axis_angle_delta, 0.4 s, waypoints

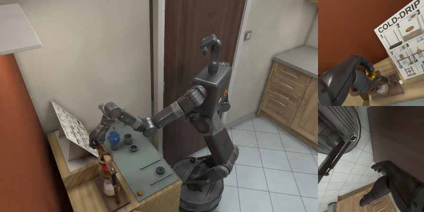R 91 -197 717, -81 -41 -42, 54 -26 -80, 96, tips 15 -12 123, 21 106 124, 4 106 125, -13 107 122, -28 104 102. L 345 706 1112, 0 0 -100, -30 -95 0, 27, tips 17 -25 124, 23 -67 125, 6 -68 125, -9 -41 58, -22 -41 53. Base. Camera -422 1314 2055, 42 -68 -59, -85 -53 0

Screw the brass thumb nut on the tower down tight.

right position: 0.0 0.0 0.0
left position: 0.1 0.1 0.0; rotation: 0.01 0.00 1.00 30.3; gripper: 0.8; thumb: 0.0 -1.8 -0.4; index: 0.0 0.8 -0.2; middle: 0.0 0.9 -0.3; ring: -0.1 0.1 0.3; little: 0.1 0.2 0.3
base: 0.0 0.0 0.0
